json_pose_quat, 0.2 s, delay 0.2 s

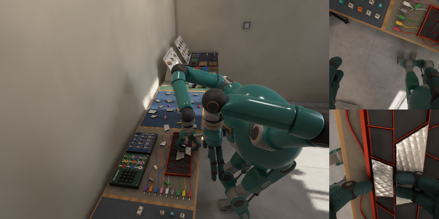R 392 61 17, 1 -1 -100, 97 -25 1, 31, tips 0 -25 130, 12 23 131, -12 23 131. L 368 378 266, 0 0 -100, 0 -100 0, 126, tips 0 75 145, 12 -74 147, -12 -74 147. Base. Camera 535 865 786, -4 -85 -52, -99 9 -8
{"right": {"position": [0.392, 0.061, 0.017], "rotation": [0.008, 0.792, 0.611, -0.001], "gripper": 0.031, "thumb": [0.000, -0.025, 0.130], "index": [0.012, 0.023, 0.131], "middle": [-0.012, 0.023, 0.131]}, "left": {"position": [0.368, 0.378, 0.266], "rotation": [0.000, 1.000, 0.000, 0.000], "gripper": 0.126, "thumb": [0.000, 0.075, 0.145], "index": [0.012, -0.074, 0.147], "middle": [-0.012, -0.074, 0.147]}, "base": [0.000, 0.000, 0.000]}

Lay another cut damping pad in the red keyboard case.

{"right": {"position": [0.416, 0.000, 0.053], "rotation": [0.008, 0.703, 0.711, 0.001], "gripper": 0.042, "thumb": [0.000, -0.031, 0.130], "index": [0.012, 0.029, 0.131], "middle": [-0.012, 0.029, 0.131]}}
